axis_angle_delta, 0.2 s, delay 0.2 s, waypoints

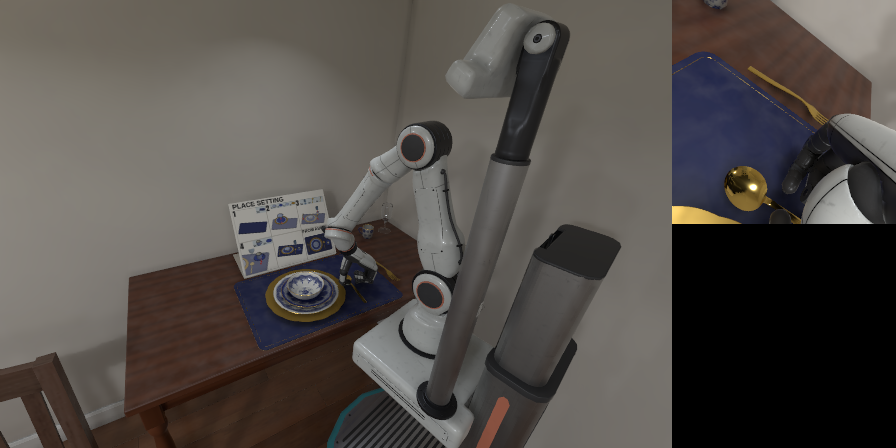R 431 -71 15, 4 15 -99, -22 -96 -16, 9, tips 24 45 154, 25 89 156, 8 61 105, -14 57 94, -31 55 84. Base. Camera -213 643 770, 65 -61 -46, -67 -74 4

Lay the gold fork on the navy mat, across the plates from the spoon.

position: -0.2 -5.5 3.4; gripper: 1.2; thumb: 0.0 -0.2 0.0; index: -0.1 0.2 0.0; middle: 0.0 0.0 0.0; ring: 0.0 0.0 0.0; little: 0.1 0.0 0.0
base: 0.0 0.0 0.0
